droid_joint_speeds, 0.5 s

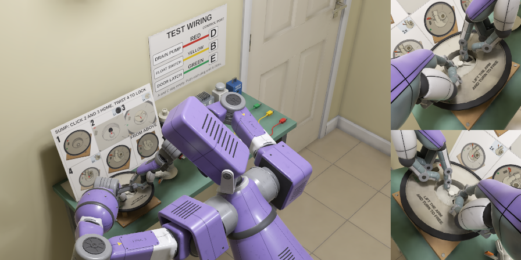R joints 136 21 -89 120 71 -72 83, 429 95 62, -14 13 -98, 90 42 -7, 0, tips 33 78 94, 29 110 121, 6 40 64, -10 37 59. L joints 16 111 23 131 100 -46 29, 428 208 64, -14 -13 -98, -90 42 7, 0, tips 32 -78 94, 29 -110 121, 5 -40 64, -10 -37 58. Torso joints 293. Base. Camera -588 797 1337, 57 -52 -63, -68 -73 -1

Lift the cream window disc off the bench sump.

[-0.02, -0.04, -0.01, -0.02, -0.03, 0.00, 0.02, 1.00, 0.000, 0.000, 0.000, 0.000, 0.000, 0.000, 0.000, 0.000, 0.000, 0.000, 0.000, 0.000, -0.06, 0.05, 0.01, 0.02, -0.05, 0.07, 0.07, 1.00, 0.000, 0.000, 0.000, 0.000, 0.000, 0.000, 0.000, 0.000, 0.000, 0.000, 0.000, 0.000, 0.000, 0.000, 0.000, 0.000]
